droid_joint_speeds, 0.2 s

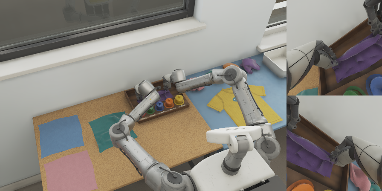R joints 107 35 -124 81 76 -35 83, 823 -98 54, 0 0 -100, 100 1 0, 0, tips 18 49 132, 26 56 136, 6 53 131, -11 51 131. L joints 75 35 -68 80 49 -71 65, 813 85 51, 0 -1 -100, -100 -1 0, 0, tips 18 -49 134, 23 -63 133, 6 -54 136, -11 -56 132. Torso joints 562. Base. Camera -297 502 1338, 64 -24 -73, -37 -93 -2

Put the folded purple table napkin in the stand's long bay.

[-0.08, -0.08, 0.03, -0.18, 0.08, 0.02, -0.13, 1.00, 0.000, 0.000, 0.000, 0.000, 0.000, 0.000, 0.000, 0.000, 0.000, 0.000, 0.000, 0.000, -0.01, -0.07, -0.01, -0.16, -0.01, 0.08, -0.06, 1.00, 0.000, 0.000, 0.000, 0.000, 0.000, 0.000, 0.000, 0.000, 0.000, 0.000, 0.000, 0.000, 0.000, 0.000, 0.000, 0.00]
